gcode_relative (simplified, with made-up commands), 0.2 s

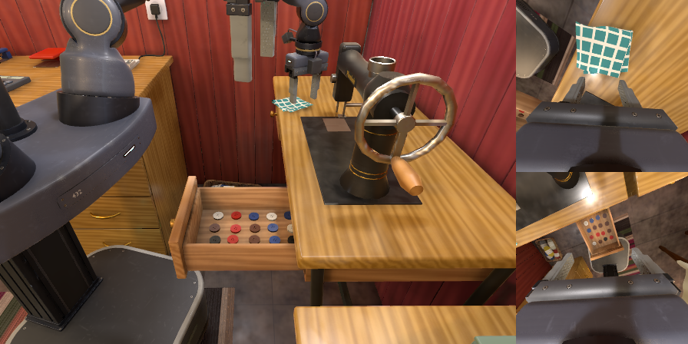R 443 48 1018, 0 0 -100, 0 -100 0, 110. L 462 478 802, 0 0 -100, 71 70 0, 62. Camera 559 -362 1130, -22 78 -58, 96 27 0

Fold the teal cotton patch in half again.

T2 G91 G1 X0.0 Y-0.3 Z-9.7 A0.0 B0.1 C-0.8 S62.2
